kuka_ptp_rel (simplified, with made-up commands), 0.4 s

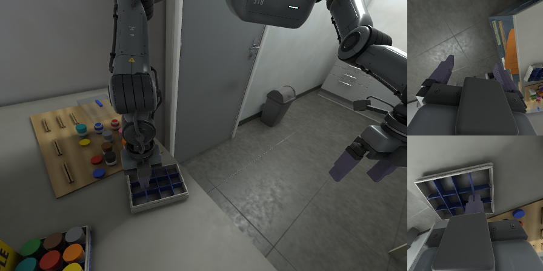R joints 66 44 -97 57 -61 -2 87, 527 -423 47, 0 0 -100, 29 -96 0, 1. L joints 59 -11 7 34 -75 -102 80, 637 75 235, 0 0 -100, 0 -100 0, 94. Torso joints 583. Base. Camera 876 -345 527, -76 16 -63, 9 99 14

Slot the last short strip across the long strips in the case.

R: PTP_REL {A1 -0.97, A2 -1.08, A3 -0.15, A4 -1.98, A5 1.01, A6 0.41, A7 -0.72}
R: GRIP(0.0)
L: PTP_REL {A1 0.00, A2 0.00, A3 0.06, A4 0.01, A5 -0.06, A6 -0.06, A7 0.03}
